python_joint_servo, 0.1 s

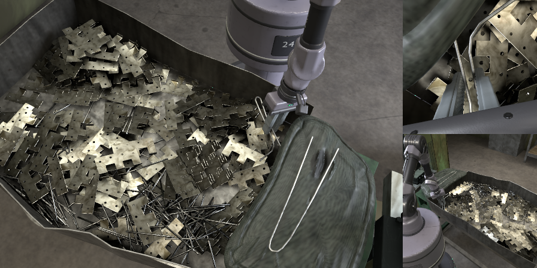R joints 16 50 122 -90 12 58, 404 -157 52, 8 -22 -97, 14 -96 23, 18. Torso joints 14. Camera 953 -524 1042, -50 14 -86, 25 97 1
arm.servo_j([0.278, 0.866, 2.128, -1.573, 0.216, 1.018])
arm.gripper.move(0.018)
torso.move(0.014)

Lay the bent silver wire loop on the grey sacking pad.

arm.servo_j([0.307, 0.792, 2.145, -1.288, 0.247, 0.747])
arm.gripper.move(0.000)
